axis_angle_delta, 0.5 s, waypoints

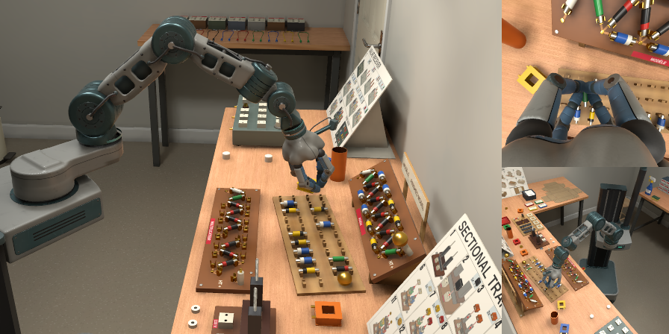R 588 -436 84, 31 -28 -91, -95 -16 -28, 7, tips 0 -10 153, 7 0 152, 0 16 156, -17 0 156. Base. Camera -587 -1161 794, 70 57 -44, 63 -77 1

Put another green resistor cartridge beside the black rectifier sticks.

position: -12.6 -0.6 3.7; rotation: 0.06 0.32 0.95 42.3; gripper: 0.0; thumb: 0.0 1.4 -0.9; index: -2.1 0.0 -1.7; middle: 0.0 -3.2 -2.2; ring: 3.2 0.0 -2.3
base: 0.0 0.0 0.0
